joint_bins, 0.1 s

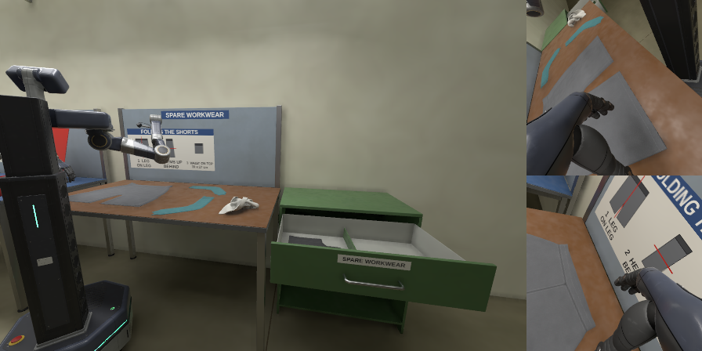R joints 93 77 -43 100 83 -100 -2, 366 -472 1114, 0 0 -100, 100 0 0, 96, tips 15 -12 123, 21 106 124, 4 106 125, -13 107 122, -28 104 102. L joints 35 71 -79 89 103 -92 -76, 403 79 927, 5 3 -100, 63 77 6, 96, tips 15 12 123, 21 -106 124, 4 -106 125, -13 -107 122, -28 -104 102. Torso joints 561. Base. Camera -1314 -436 1199, 85 -49 -18, -50 -87 1

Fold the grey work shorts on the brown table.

128 128 128 128 128 128 128 255 128 128 128 128 128 128 128 128 128 128 128 128 128 128 128 130 128 125 128 132 129 125 255 128 128 128 128 128 128 128 128 128 128 128 128 128 128 128 128 128 128 128
